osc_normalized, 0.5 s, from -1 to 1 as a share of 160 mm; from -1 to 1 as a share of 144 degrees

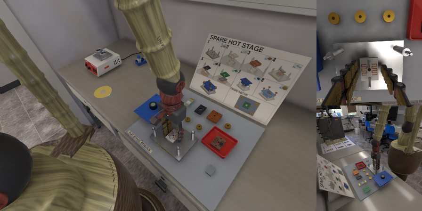R 249 345 56, 0 0 -100, 86 -50 0, 54. Base. Camera 335 0 615, -25 64 -73, 96 25 -10

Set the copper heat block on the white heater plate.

[-0.003, -0.002, 0.089, 0.000, 0.000, 0.000, 0.09, 0.000, 0.000, 0.000]
